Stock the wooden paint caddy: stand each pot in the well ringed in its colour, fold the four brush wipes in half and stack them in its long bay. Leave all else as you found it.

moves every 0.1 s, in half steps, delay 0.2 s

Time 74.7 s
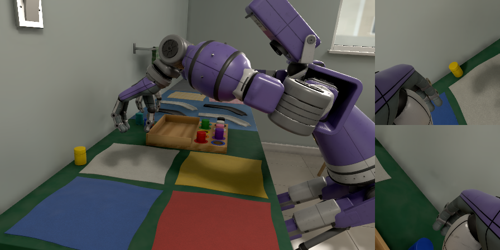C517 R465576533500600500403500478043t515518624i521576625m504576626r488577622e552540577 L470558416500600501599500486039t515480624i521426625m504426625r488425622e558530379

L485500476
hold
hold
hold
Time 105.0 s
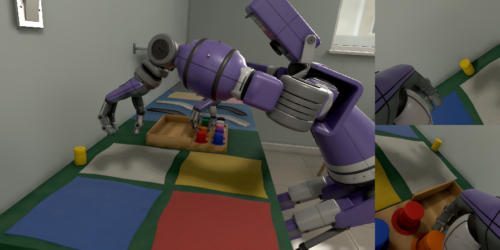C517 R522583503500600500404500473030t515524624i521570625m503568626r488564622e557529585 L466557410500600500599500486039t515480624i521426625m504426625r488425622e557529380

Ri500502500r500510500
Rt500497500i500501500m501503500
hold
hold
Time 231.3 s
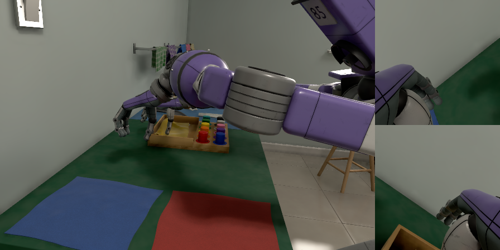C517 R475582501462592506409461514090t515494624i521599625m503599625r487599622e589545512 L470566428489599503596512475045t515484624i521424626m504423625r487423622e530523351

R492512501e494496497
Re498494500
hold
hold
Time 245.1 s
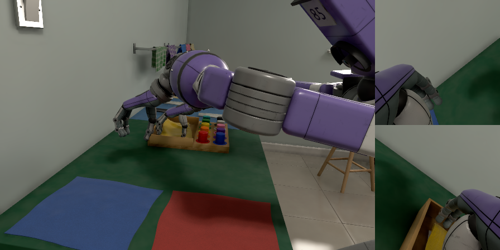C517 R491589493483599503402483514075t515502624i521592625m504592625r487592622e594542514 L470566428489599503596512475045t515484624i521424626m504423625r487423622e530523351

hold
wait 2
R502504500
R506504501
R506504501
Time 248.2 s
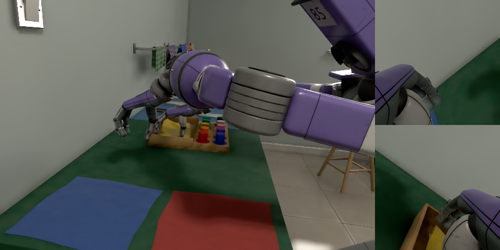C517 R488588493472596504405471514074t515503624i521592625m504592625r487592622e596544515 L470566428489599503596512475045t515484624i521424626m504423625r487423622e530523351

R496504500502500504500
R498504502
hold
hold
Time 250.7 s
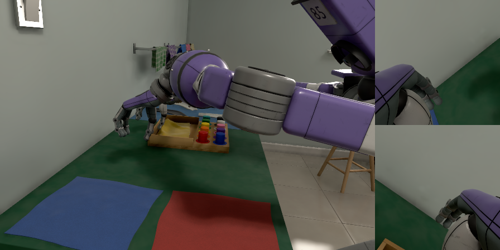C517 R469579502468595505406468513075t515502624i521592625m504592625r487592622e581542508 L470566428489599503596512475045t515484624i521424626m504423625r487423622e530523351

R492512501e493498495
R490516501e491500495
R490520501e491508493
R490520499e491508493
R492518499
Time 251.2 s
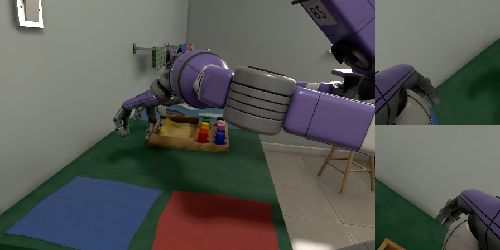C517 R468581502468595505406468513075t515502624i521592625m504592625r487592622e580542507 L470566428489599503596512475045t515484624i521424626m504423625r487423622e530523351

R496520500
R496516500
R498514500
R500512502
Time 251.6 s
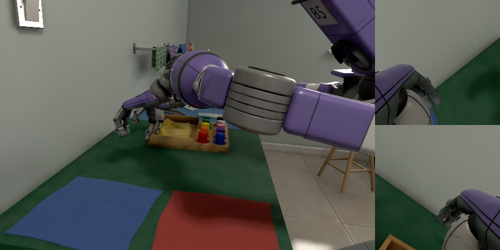C517 R466585502468595505406468513075t515502624i521592625m504592625r487592622e579543506 L470566428489599503596512475045t515484624i521424626m504423625r487423622e530523351

R500510502
R500508500
hold
hold
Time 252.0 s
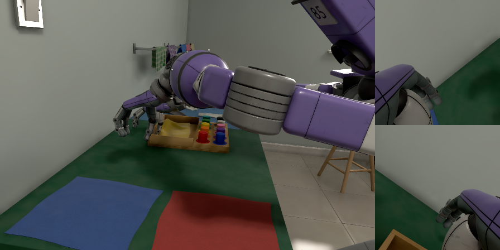C517 R466588502468595505406468513075t515502624i521592625m504592625r487592622e578544506 L470566428489599503596512475045t515484624i521424626m504423625r487423622e530523351

hold
R500504498
R498504496
R499504492t500499500
R499504492
R499504490
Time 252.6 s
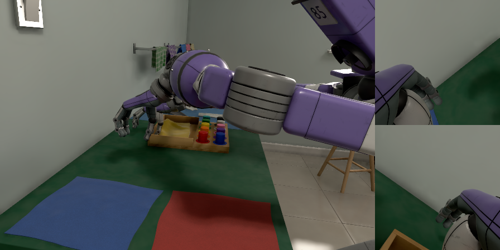C517 R466588502468595505406468513075t514502624i521592625m504592625r487592622e578545506 L470566428489599503596512475045t515484624i521424626m504423625r487423622e530523351

R499504490t502498501
R499504490
R499504490
R499506490t503498500
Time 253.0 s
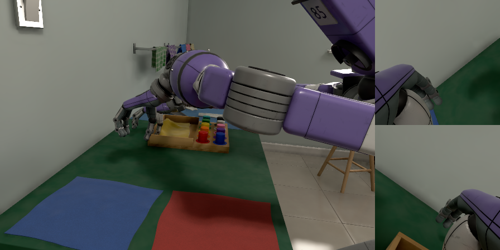C517 R466588500468595505406468513075t513502624i521592625m504592625r487592622e578545505 L470566428489599503596512475045t515484624i521424626m504423625r487423622e530523351

R499506490t504498500
hold
R498506496
Rt504498499
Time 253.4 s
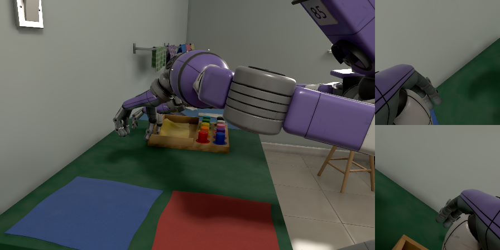C517 R466588498468595505406468513075t513502625i521592625m504592625r487592622e578545505 L470566428489599503596512475045t515484624i521424626m504423625r487423622e530523351

hold
R498502498 L498500498
R498490498t503499500 L494502481
R500474498 L488504460500500498500
R500450498t500500501 L481504439498500496500
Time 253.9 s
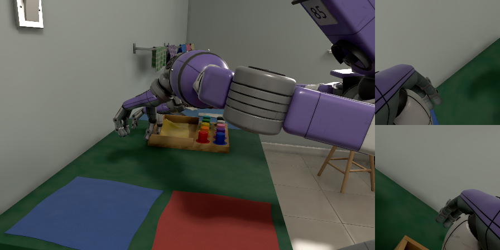C517 R466588498469595505406468513076t516501624i521592625m504592625r487592622e578545505 L470566428489599503596512475045t515484624i521424626m504423625r487423622e530523351

R499438494t498501500 L478504429498500496500
R497436475498502496500 L475506419499500494500
R496450451497502490500t498501500e478468485 L474508412499498494500e507502442
R493470423498502486500e465472474 L472506412499498494500e509500443
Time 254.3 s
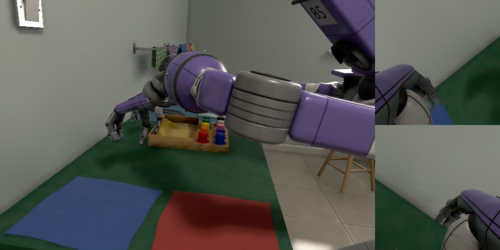C517 R465579497468595505406468514076t517501625i521592625m504592625r487592622e578542506 L466567417490600502596510475045t515484624i521424626m504423625r487423622e530524342

R493484405498504482500e454478462 L472506410e511504443
R492496396496504479500e447482454 L472506412498500496500e512508451
R490494396496502479500 L472506412499500494500e511508453
R490498394496502479500 L472508410499500494500e511508457
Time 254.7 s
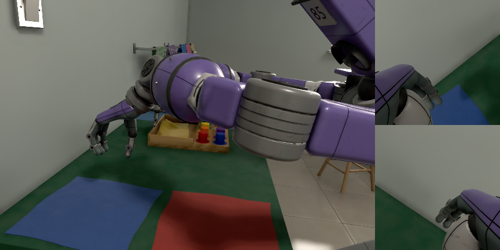C517 R465572483477597504404477516075t515502625i521592625m504592625r487592622e571537501 L461568399494600501597506476045t515484624i521424626m504423625r487423622e532525330

R492496394496504481500 L474510412499500494500
R492500394496504481500 L475516419
R492504396498502484500 L476524427
R492510396499502490500 L479532435
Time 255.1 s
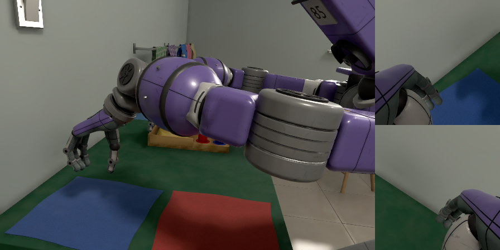C517 R464572462491600501402491519075t515502625i521592625m504592625r487592622e560533489 L456569381498600500597502476045t515484624i521424626m504423625r487423622e534526321

R492518396 L483534442
R494524397e473502438 L486532450
R493524403 L487528458
R494522409 L490524467
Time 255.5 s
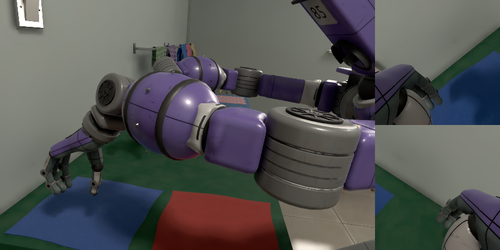C517 R462574440499600500402499520075t515502625i521592625m504592625r487592622e551533474 L451575367499600500597501476045t515484624i521424626m504423625r487423622e536531315

R495520419 L491518473
R496518427 L494510485
R497516439
R496514449
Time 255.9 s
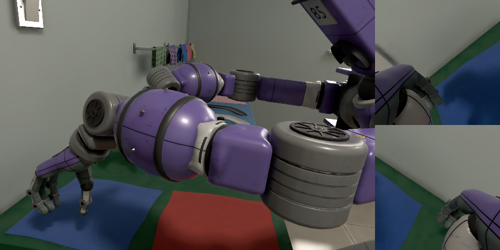C517 R461578423499600500402499520075t515502625i521592625m504592625r487592622e547534461 L449580360499600500597501476045t515484624i521424626m504423625r487423622e537534313

R496510461
R499506476
hold
R500500500
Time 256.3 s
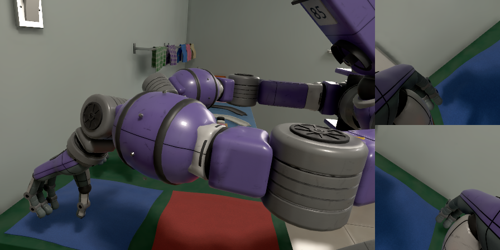C517 R460581410499600500402499520075t515502625i521592625m504592625r487592622e545536452 L449581359499600500597501476045t515484624i521424626m504423625r487423622e537534313

hold
R500500500t500502500i500495501m500497500r500498500 L500502500
R500508500t500507500i500490501m500491500r500493500 L500508500e500496500
R500516502t500511500i500487500m500488500r500489500 L500516500
R500522502t500511500i500490500m500489500r500489500e500504502 L500522500
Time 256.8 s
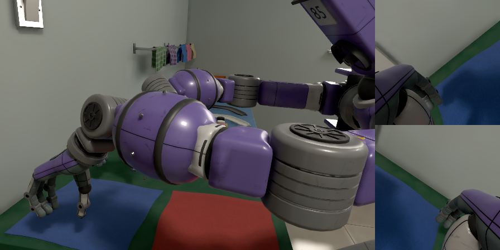C517 R460581409499600500402499520074t515502625i521591625m504591625r487592622e545536451 L449581359499600500597501476045t515484624i521424626m504423625r487423622e537534313

R500524500t500509500i500496500m500495500r500495500 L500526500
R500524500t500503500i500498500m500497500r500496500 L500526500
R500526500t500503500 L500524500
R500524500t500504500i500495500m500498500 L500524500
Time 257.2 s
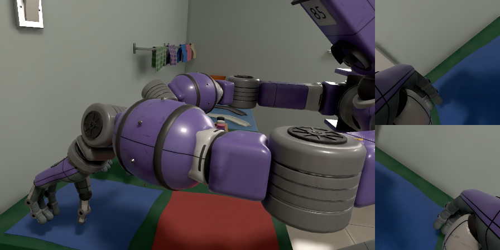C517 R460585409499600500402499520049t515514625i521578626m504578625r487580622e545537451 L449585359499600500597501476045t515484624i521424626m504423625r487423622e537535313

R500522500t500501500i500499500m500499500 L500524500500500498500
R500520500 L500520500
R500518502 L500518502
R502516500 L500516502
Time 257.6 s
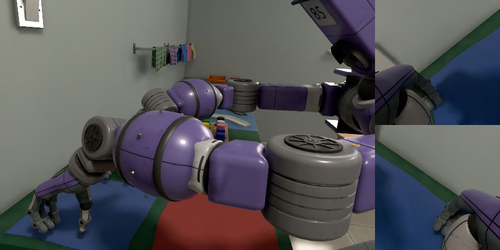C517 R460590409499600500402499520043t515518625i521575626m504577625r487578622e545540451 L449590359499600500597501476045t515484624i521424626m504423625r487423622e536538313

R502514500 L500514500
R500512500 L500510500
R500508500 L502508500
R500504500 L502506500
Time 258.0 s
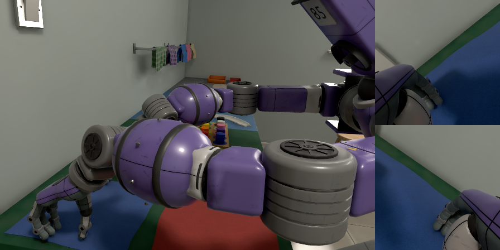C517 R461593410499600500402499520045t515517625i521576626m504577625r487578622e545542451 L449593359500600500597500476045t515484624i521424626m504423625r487423622e536539314

R500504500
hold
hold
R498504500t500505500i500495500m500495500r500494500 L496502500t500494500i500505500m500505500r500505500
R494504501 L494502501
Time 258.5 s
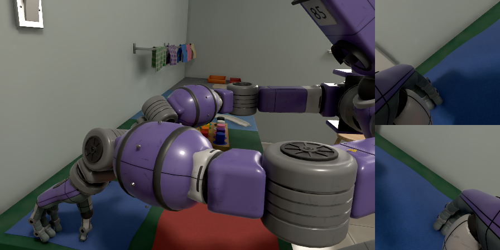C517 R461594410499600500402499520045t515517625i521576626m504577625r487578622e545542451 L449594359500600500597500476045t515483624i521423626m504423625r487423622e536540313

Ri500495500m500495500r500494500 L494502501i500506500m500505500r500505500
R492504503t500502500i500494500m500495500r500494500 L494502501t500495500i500506500m500505500r500505500
R492504503i500494500m500495500r500494500 L494502501i500506500m500505500r500505500
R492504503i500494500m500495500r500494500 L492502501t500495500i500506500m500505500r500505500
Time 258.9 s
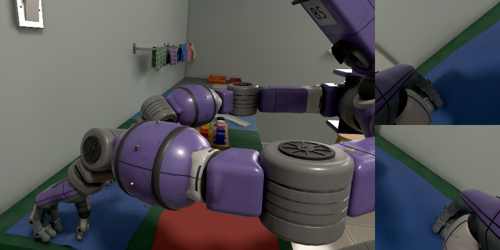C517 R460594410500600500402499520040t515516625i521571626m504571625r487571622e545542450 L448594359500600500597500476036t515479625i521428626m504427625r487428622e536540314

R492504503i500494500m500495500r500494500 L492502501500500502500t500495500i500507500m500505500r500505500
R492504503i500494500m500495500r500494500 L494502501t500494500i500507500m500505500r500505500
R492504503i500494500m500495500r500494499 L494502501t500494499i500507499m500505500r500505500
R492504501i500494500m500495500r500494499 L492504501t500492499i500507499m500505500r500505500
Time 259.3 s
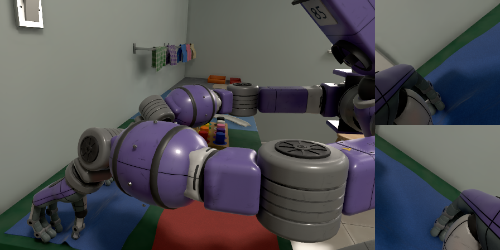C517 R459594410499600500402499520036t515514625i521564626m504566625r487564622e545542449 L447594359499600500597501476027t515475625i521434626m504433625r487434622e535540316

R492504501500500502500i500494499m500495500r500494500 L492504503i500506500m500505500r500505500
R492504501i500493499m500495500r500495500 L492502501t500498500i500505500m500505500r500505500
R492504503502500502500i500494500m500495500r500495500 L492502501502500502500i499505500m500505500r500505500
R492504503502500502500i500496500m500495500r500495500 L492502501i499506500m500505500r500505500
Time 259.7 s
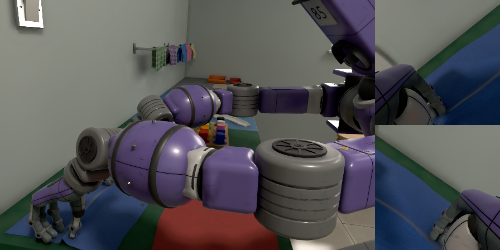C517 R458594410499600500402499520029t514513625i521556625m504559625r487556622e545542448 L446594360499600500597501476015t515472625i522443626m504440625r487441622e535540317

R492504503i500495499m500494500r500495500 L494502501500500502500i500506500m500505500r500505500
R492504503500500504500i500495499m500494500r500495500 L494502501500500502500i500506499m500505500r500505500
Rm500494499 L494502501m500505499r500506500
Rt501518498m500497499 Lm500505500r500505500
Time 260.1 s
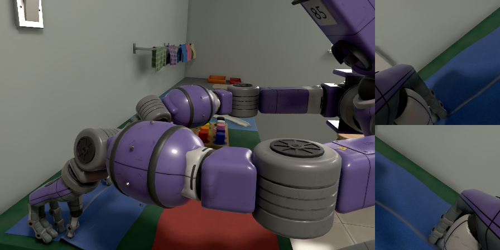C517 R456594410498600501402498520023t515513625i521550625m504552626r487550622e545542447 L445594360498600501597502476010t515473625i521450626m504446626r487447622e535540317

Rt503535492i498489495m501494496 Lt500494499i500499500m500500499
Rt505549483i497480489m501490494 Lt502478494i499508497m500503498
Rt505541481i498479488m501488494 Lt504464485i498517492m501507495
Ri499478487 L500502500t505460478i497522487m501511494
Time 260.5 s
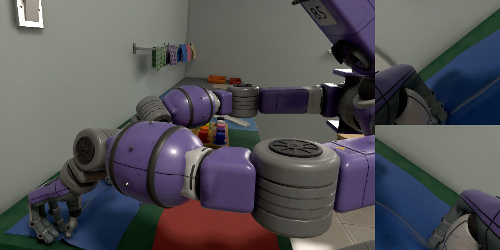C517 R456594411497600500402497520000t515531623i519544623m505546623r487547622e545543447 L444594360497600501597503476005t515471625i521453624m504450625r487453622e534541318

Rt504536482 Lt506465480i497523487
Rt505537481 Lm501509496
hold
Rt505537481 Lt507468482m502510496
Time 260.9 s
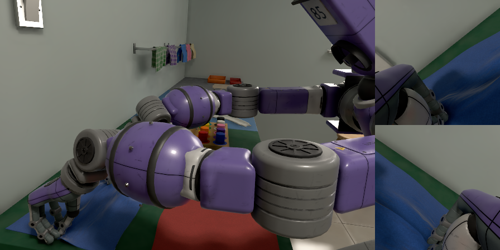C517 R456594411497600500402497520000t516534622i521546624m505543623r487547622e545543447 L444594360497600501597503476000t513457621i521454624m503455622r487453622e534541318

hold
Rm501491495
Lm501511493
Lt507467480
R500500500 L500498500
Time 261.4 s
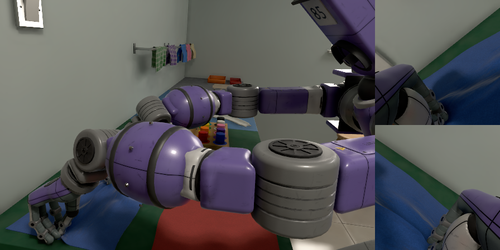C517 R456594411497600500402497520000t515536622i521547625m504543623r487547622e545543447 L444594360497600501597503476000t514456622i521453624m505455625r487453622e534541318

R500496500 L500494500
R500490500 L500490500
R500484500 L500486500
R500482500 L500482500
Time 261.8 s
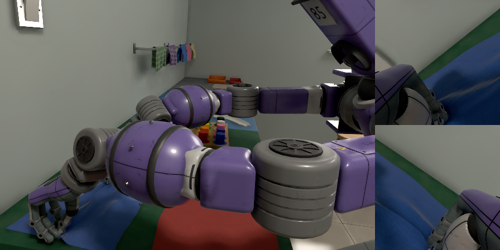C517 R456594411497600500402497520000t515536623i521547625m504543623r487547622e545543447 L444594360497600501597503476000t513456621i521453624m504455624r487453622e535540318

R500480500 L500478500e500484500
R500480500 L500478500t505476488i498515492m501504496r500496500e500482500
R500480500 L500480500
R500486500 L500486500t506471484i498519489m501506495
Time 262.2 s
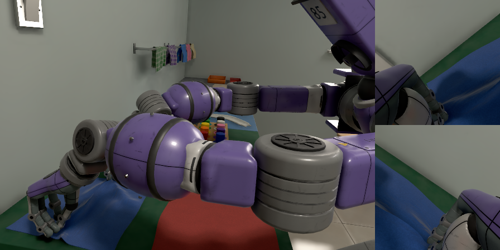C517 R456590411497600500402497520000t515536623i521547625m504543623r487547622e545541448 L444590360497600501597503476000t513456621i521453625m504455624r487453622e535539317

Lt504477487i499517491m499505496
Lt502486492i500512494m498503498
R500500500 L500500500t501495496i501507497m498500499
Lt501504500i500501500m500498501
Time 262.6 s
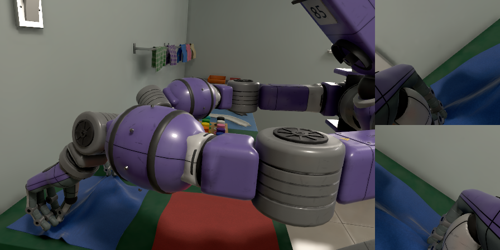C517 R456588411497600500402497520000t515536623i521547625m504543623r487547622e545539448 L444587360497600501597503476000t514454621i520450625m504452624r487449622e535537317

L504492500t500507502i498497502m500496502r500498500
L514480498t500516503i500487503m498487503r500490501
L527466493500502500500t500526503i502475503m499475503r500479501
L542458489500506500500t500526501i501474501m500478501r500477500
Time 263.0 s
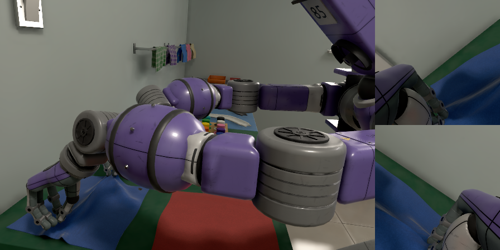C517 R456588411497600500402497520000t515536623i521547625m504543623r487547622e545539448 L445586360497600501597503476000t514459621i522449626m503449625r487448622e535536317

L558458487500514498500i499478499m501485499r501485499
L576464485500522498500t500507500i498489497m502491498r500490499
L585470482498528496500t501502501
L582474483498528496500i499499499e545486439
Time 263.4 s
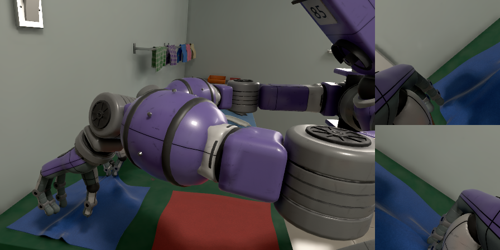C517 R456588411497600500402497520000t515536623i521547625m504543623r487547622e545539448 L454578358498600501595503470048t514486623i523422627m503424626r488424622e539533309

L572480486498526496500r500499500
L564482487500522496500t500499500
R500500500 L554486488500520496500t500499500i500501499
L546488489500516498500
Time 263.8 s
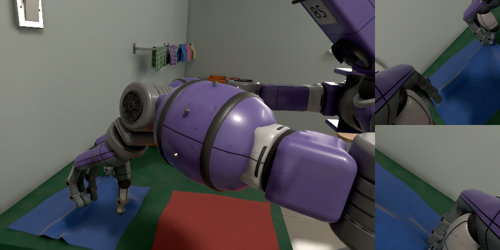C517 R456588411497600500402497520000t515536623i521547625m504543623r487547622e545539448 L470573355499600500588501453052t515487624i521420626m504420625r487420622e548531296

L531490494500512498500
L516494498
hold
L500502500
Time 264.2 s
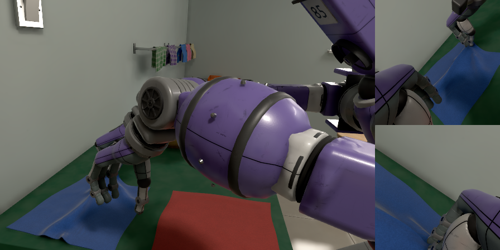C517 R456587411497600500402497520000t515536623i521547625m504543623r487547622e545539448 L478571353500600500583500444051t515486624i521421625m504420625r487420622e554531290

hold
L492504503500498500500t500498500i500501500m500501500r500501500
L475510507500492500500t501493500i500503500m500502500
L456518511500488500500t500498500i500501500m500501500
L440524515500482500500t500501500
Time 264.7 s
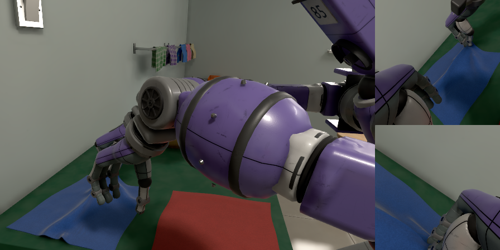C517 R456587411497600500402497520000t515536623i521547625m504543623r487547622e545539448 L478571353500600500583500444050t515486624i521421625m504420625r487420622e553531290

L431526518500480502500i500499500e458500548
L425526522500478502500e455498557
L425526522500476502500
L423528521500476502500
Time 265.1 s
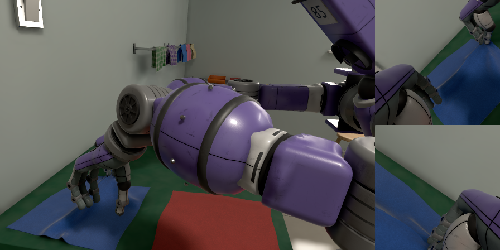C517 R456588411497600501402497520000t515536623i521547625m504543623r487547622e545539448 L467575356501600500589500454047t515484624i521422625m504421625r487421622e546532298

L429532518500478502500
L440534517500480502500
L456538513500486502500
L473542507
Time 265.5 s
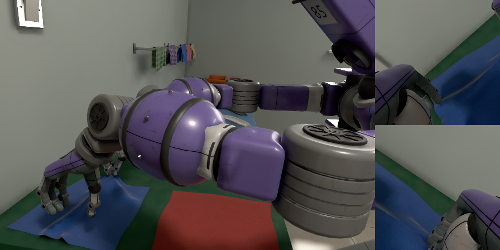C517 R456588411497600500402497520000t515536623i521547625m504543623r487547622e545539448 L452581360500600501595500469048t515485624i521422625m504421625r487421622e538534311

L486542502500498502500
L496538500
L500532500
L500526498
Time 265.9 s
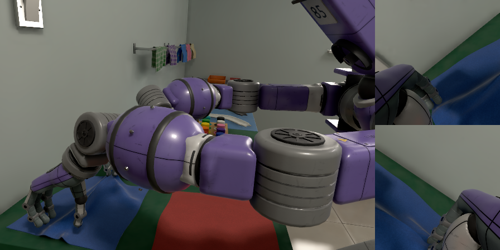C517 R456588411497600500402497520000t515536623i521547625m504543623r487547622e545539447 L445589362500600501597500475048t515485624i521422625m504421625r487421622e534538319

L500516500
hold
hold
L498504500t500498500i500502500m500502500r500503500
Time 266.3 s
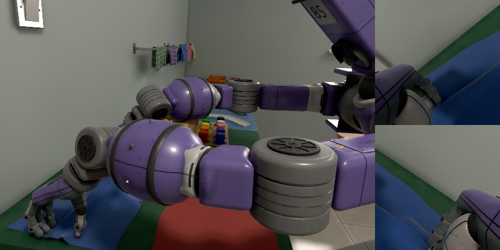C517 R456587411497600500402497520000t515536623i521547625m504543623r487547622e545539448 L445594362499600501597501475048t515485624i521422625m504422625r487421622e534540319

Lt500495500i500505500m500505500r500505500
L496504502r500505500
L496504502i500505500m500505500r500505500
L496504502t500495500i500504500m500505500r500506500
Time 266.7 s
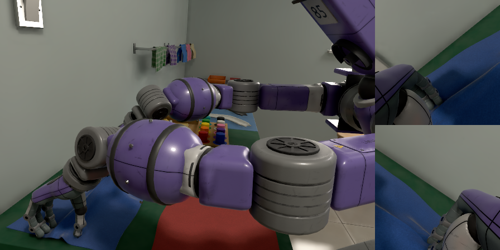C517 R456587411497600500402497520000t515536623i521547625m504543623r487547622e545539448 L445594362499600500597501475045t515484624i521425625m504424625r487425622e534540319

L496504502i500504500m500505500r500506500
L496504502t500495500i500504500m500505500r500506500
L494506501t501494500i500504500m500505500r500506500
Li500504500m500505500r500506500
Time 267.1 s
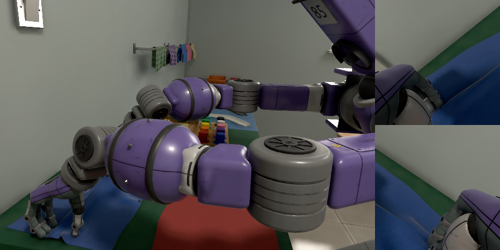C517 R456587411497600500402497520000t515536623i521547625m504543623r487547622e545539447 L444594362499600500597501475039t514483625i521430625m504429625r487432622e534541320

L496504502500500502500t501498500i500504500m500505500r500506500
L494506501i500504500m500505500r500506500
Li500505500m500506500r500506500
L494506501i500505500m500505500r500506500
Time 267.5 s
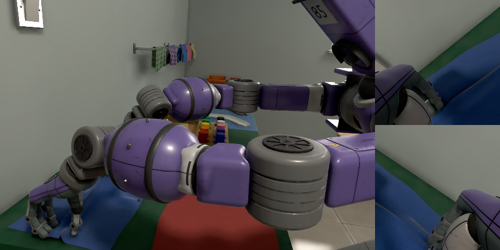C517 R456587411497600500402497520000t515536623i521547625m504543623r487547622e545539447 L443594362499600500597501475035t514484625i521435625m504434626r487439622e533541321

Li500505500m500506500r500506500
L494504501i500505500m500506499r500506500
L494504501500500502500i500505500m500506499r500506499
Li500505500m500506500r500505499
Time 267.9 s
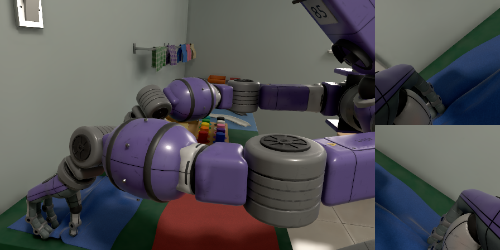C517 R456587411497600500402497520000t515536623i521547625m504543623r487547622e545539447 L442594362499600500597501475031t515486625i521441625m504440626r487447622e533541322

Li500506500m500505500
Li500506499m500505500
Li500507499m500506500
Li500506499m500505500
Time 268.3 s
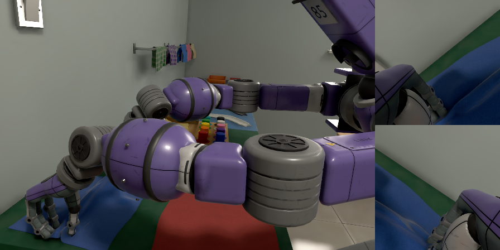C517 R456587411497600500402497520000t515536623i521547625m504543623r487547622e545539447 L442594363498600500597502475024t515485625i521446626m504446626r487452621e533541323

Lt501485498i499503499m500502499
Lt502468492i498512494m501506496
Lt504455483i497519490m501511494
Lt505458480i498519488m501512494
